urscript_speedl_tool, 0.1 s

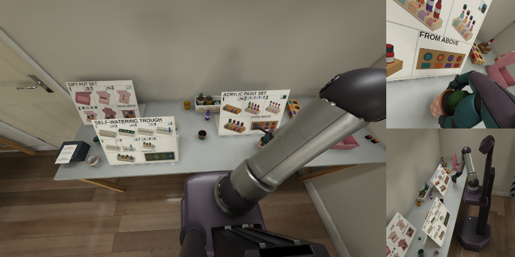R 438 702 368, 0 100 0, 66 0 75, 46, tips 15 15 124, 24 76 125, 6 76 125, -10 42 57, -22 41 51. Base. Camera 1589, 0 84 55, 100 0 0

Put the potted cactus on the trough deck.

speedl(in_tool([0.023, 0.006, -0.149, 0.00, 0.00, 0.00]), a=5)
rq_move(171)
set_thumb([0.000, 0.000, 0.000])
set_index([0.000, 0.000, 0.000])
set_middle([0.000, 0.000, 0.000])
set_ring([0.000, 0.000, 0.000])
set_little([0.000, 0.000, 0.000])
set_base([0.000, 0.000, 0.00])
